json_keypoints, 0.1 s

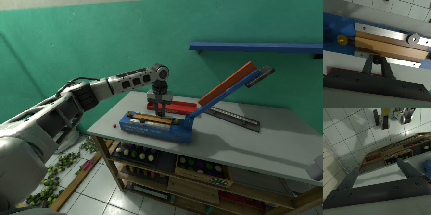R 319 -250 220, 0 0 -100, 0 100 0, 110. L 529 209 93, 0 0 -100, -12 99 0, 23. Base. Camera 122 34 427, 77 32 -56, 38 -93 0
{"right": {"points": [318.4, -250.5, 339.6, 318.9, -315.4, 219.6, 318.6, -185.4, 219.7]}, "left": {"points": [529.4, 208.8, 213.1, 526.9, 230.0, 93.1, 531.9, 187.1, 93.1]}, "base": [0.0, 0.0, 0.000]}

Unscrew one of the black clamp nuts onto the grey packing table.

{"right": {"points": [318.5, -250.4, 339.8, 319.0, -315.2, 219.7, 318.7, -185.2, 219.8]}, "left": {"points": [529.3, 208.9, 213.1, 523.5, 216.7, 93.0, 535.2, 200.5, 93.1]}}
